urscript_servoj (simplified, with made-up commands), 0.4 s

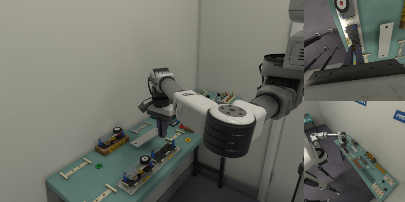R joints -89 93 85 126 85 92 54, 590 172 916, 0 0 -100, 100 -1 0, 9. Torso joints 622. Base. Camera 160 734 1347, 60 -70 -39, -78 -63 -5
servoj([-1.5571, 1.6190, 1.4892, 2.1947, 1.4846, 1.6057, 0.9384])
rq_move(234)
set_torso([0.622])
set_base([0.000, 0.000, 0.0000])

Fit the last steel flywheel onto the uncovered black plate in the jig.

servoj([-1.6093, 1.6058, 1.5146, 2.1724, 1.5130, 1.5974, 1.0093])
rq_move(255)
set_torso([0.624])
